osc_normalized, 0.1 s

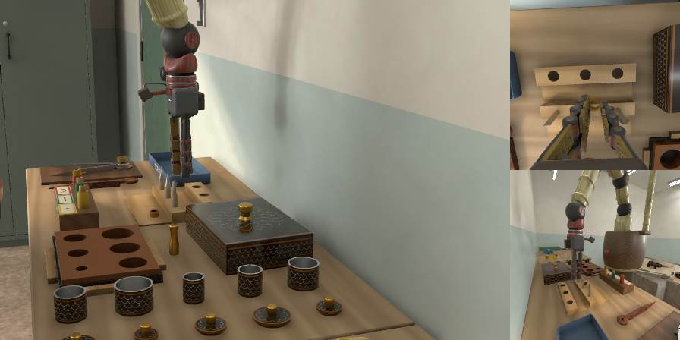R 551 292 97, 1 0 -100, 8 -100 0, 18. Camera 345 -1112 449, 25 94 -25, 97 -25 1

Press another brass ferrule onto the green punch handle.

[-0.134, 0.006, 0.024, -0.006, 0.042, 0.000, 1.00]
